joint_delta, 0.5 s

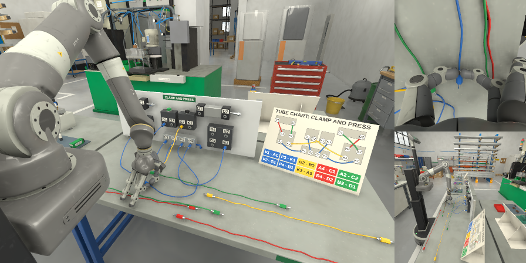R joints -17 57 -21 124 -91 -22 -50, 437 -20 787, -3 2 -100, -92 39 4, 2, tips 0 -15 157, 30 117 164, 0 10 159, -30 114 166. Torso joints 875. Base. Camera -166 -378 1392, 87 19 -45, 21 -98 -2

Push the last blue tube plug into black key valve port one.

R453440434522403445659498t500514492i500489508m500480487r500492505 B500500500
